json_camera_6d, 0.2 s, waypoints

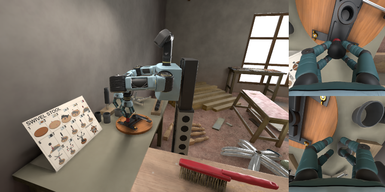R -234 91 1309, -2 94 34, -99 -6 12, 16, tips 19 -17 131, 19 16 131, -19 17 131, -19 -16 131. L -136 156 1159, -2 94 34, 95 12 -28, 21, tips 20 18 129, 19 -19 130, -19 -17 130, -19 17 130. Base. Camera 670, 2 -94 -34
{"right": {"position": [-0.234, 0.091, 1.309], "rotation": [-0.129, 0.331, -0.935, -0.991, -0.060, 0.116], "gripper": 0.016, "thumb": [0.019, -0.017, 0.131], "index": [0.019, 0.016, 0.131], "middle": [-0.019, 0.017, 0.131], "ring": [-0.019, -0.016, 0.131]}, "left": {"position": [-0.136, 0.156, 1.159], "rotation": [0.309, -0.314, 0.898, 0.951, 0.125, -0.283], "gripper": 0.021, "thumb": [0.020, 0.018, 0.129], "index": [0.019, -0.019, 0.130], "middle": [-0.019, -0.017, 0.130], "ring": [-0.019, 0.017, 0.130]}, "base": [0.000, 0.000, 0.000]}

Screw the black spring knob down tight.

{"right": {"position": [-0.233, 0.090, 1.309], "rotation": [-0.140, 0.332, -0.933, -0.990, -0.063, 0.126], "gripper": 0.016, "thumb": [0.019, -0.016, 0.130], "index": [0.019, 0.016, 0.131], "middle": [-0.019, 0.018, 0.132], "ring": [-0.019, -0.017, 0.131]}, "left": {"position": [-0.135, 0.155, 1.159], "rotation": [0.836, -0.172, 0.521, 0.548, 0.291, -0.784], "gripper": 0.007, "thumb": [0.018, -0.009, 0.115], "index": [0.019, 0.025, 0.100], "middle": [-0.018, 0.025, 0.101], "ring": [-0.018, -0.025, 0.100]}, "base": [0.000, 0.000, 0.000]}
